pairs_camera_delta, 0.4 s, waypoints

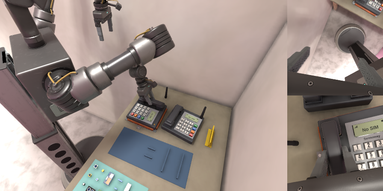R 47 31 938, 38 76 53, -44 65 -62, 31. L -202 -336 843, 1 70 71, -25 69 -68, 110. Base. Camera 754, -1 -70 -71

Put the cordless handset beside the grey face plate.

R: position x=+0 y=-1 z=+1 rotation rx=-0.2 ry=+0.0 rz=+0.0 grip=+15 | L: position x=-1 y=-1 z=+1 rotation rx=+0.0 ry=-0.5 rz=-0.6 | base forward=+0 left=+0 turn_left=+0.1
